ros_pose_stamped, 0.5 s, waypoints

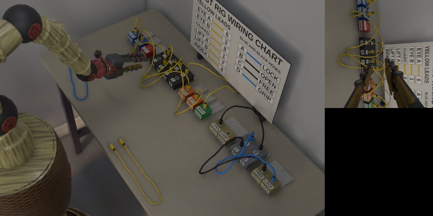R 521 402 170, 77 47 -44, 40 17 90, 33. Base. Camera 378 -916 1502, 11 62 -78, 99 -17 1
pose: {position: {x: 0.5206, y: 0.4017, z: 0.1701}, orientation: {x: 0.436, y: 0.726, z: 0.472, w: 0.245}}
gripper: {position: 0.0328}
base: {forward: 0.0000, left: 0.0000, turn_left: 0.000}

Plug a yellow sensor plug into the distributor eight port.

pose: {position: {x: 0.5026, y: 0.3709, z: 0.1661}, orientation: {x: 0.205, y: 0.849, z: 0.375, w: 0.311}}
base: {forward: -0.0001, left: 0.0004, turn_left: 0.000}
